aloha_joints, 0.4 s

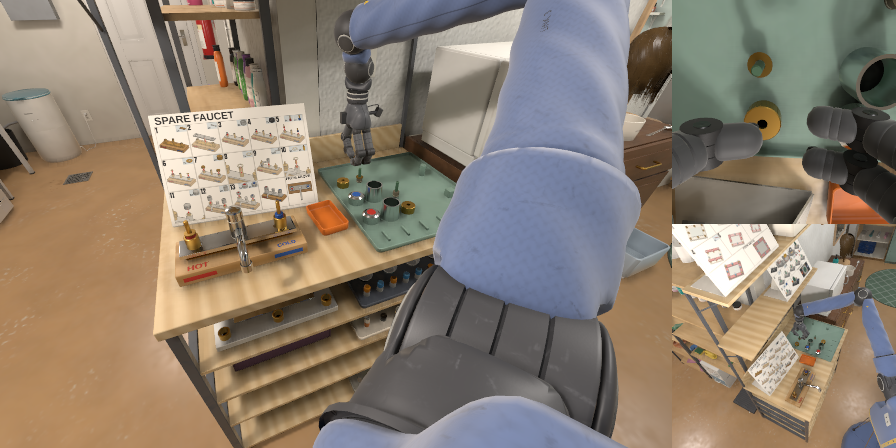R joints -4 120 -14 93 -69 30 -50, 540 -837 102, 0 2 -100, -83 56 1, 27, tips 0 -26 158, 15 24 160, -15 24 160. Torso joints 550. Base. Head -56 37. Camera 101 -81 519, 44 -66 -61, -83 -56 0
[-0.074, 2.100, -0.247, 1.624, -1.205, 0.520, -0.873, 0.18, 0.000, -0.026, 0.158, 0.015, 0.024, 0.160, -0.015, 0.024, 0.160, 0.550, 0.000, 0.000, 0.000, -0.979, 0.650]

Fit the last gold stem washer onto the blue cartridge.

[-0.136, 2.073, -0.261, 1.538, -1.167, 0.507, -0.933, 0.18, 0.000, -0.026, 0.158, 0.015, 0.024, 0.160, -0.015, 0.023, 0.160, 0.550, 0.000, 0.000, 0.000, -0.978, 0.650]
